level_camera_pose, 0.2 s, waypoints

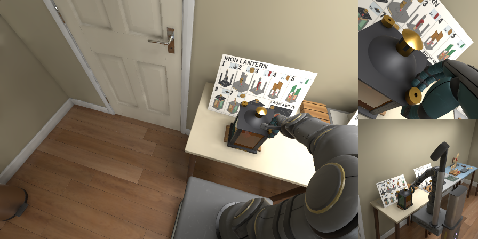R 359 553 317, -1 100 -1, 47 1 88, 33, tips 12 16 105, 20 62 105, 6 62 106. Base. Head 16 56. Camera 748, 0 83 56, 100 0 0
R590638329499600499547501588033t500500500i500500500m500500500 B500500500 E500500

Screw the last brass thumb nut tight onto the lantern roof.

R590638329500600499513501599033
